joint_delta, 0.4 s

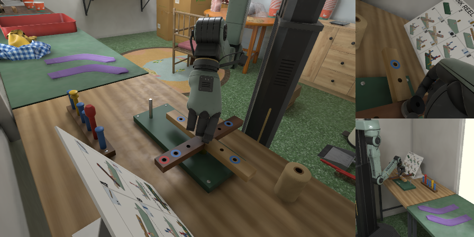R joints -84 -3 125 10 -87 -18, 77 437 90, 3 -1 -100, -23 97 -2, 16, tips 22 32 129, 23 80 131, 8 53 84, -14 50 75. Torso joints 667. Base. Camera 23 869 448, 23 -77 -59, -94 -32 5

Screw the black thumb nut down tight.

R499500501498500501498t484502499i516497500m500500500r500500500 B500500500
